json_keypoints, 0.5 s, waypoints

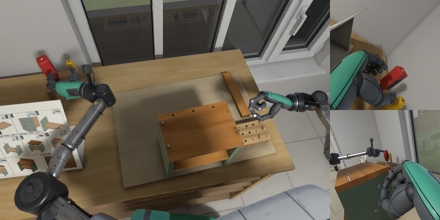R 476 -90 202, -56 70 -45, 55 72 43, 0, tips 18 38 106, 20 53 107, 7 45 64, -10 41 58, -22 41 52. L 569 593 232, 81 53 -25, 55 -83 0, 54, tips 15 -12 124, 21 -81 126, 4 -82 126, -13 -82 122, -28 -84 110. Base. Camera 78 174 880, 50 4 -87, 9 -100 1
{"right": {"points": [542.8, -173.7, 256.3, 470.3, -97.3, 197.9, 481.2, -83.0, 206.6], "thumb": [17.9, 38.3, 105.8], "index": [19.6, 52.6, 107.4], "middle": [6.5, 44.8, 64.3], "ring": [-10.0, 41.5, 57.7], "little": [-21.7, 41.0, 52.0]}, "left": {"points": [472.3, 529.4, 261.6, 589.8, 562.5, 232.2, 549.0, 624.4, 232.1], "thumb": [15.1, -12.4, 124.5], "index": [20.9, -81.3, 125.6], "middle": [4.1, -81.7, 125.6], "ring": [-12.6, -82.3, 121.9], "little": [-27.8, -84.2, 109.6]}, "base": [0.0, 0.0, 0.000]}

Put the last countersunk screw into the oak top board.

{"right": {"points": [528.5, -180.8, 261.8, 468.2, -81.2, 231.1, 484.8, -71.4, 236.9], "thumb": [18.4, 41.7, 104.2], "index": [19.6, 48.6, 105.4], "middle": [6.6, 44.8, 64.3], "ring": [-10.0, 42.5, 56.7], "little": [-21.0, 40.2, 52.5]}, "left": {"points": [471.9, 529.4, 262.2, 589.4, 562.7, 232.9, 548.6, 624.4, 232.7], "thumb": [15.1, -12.1, 124.6], "index": [20.9, -81.7, 125.2], "middle": [4.1, -81.6, 125.6], "ring": [-12.6, -82.2, 121.8]}, "base": [0.1, -0.2, 0.000]}
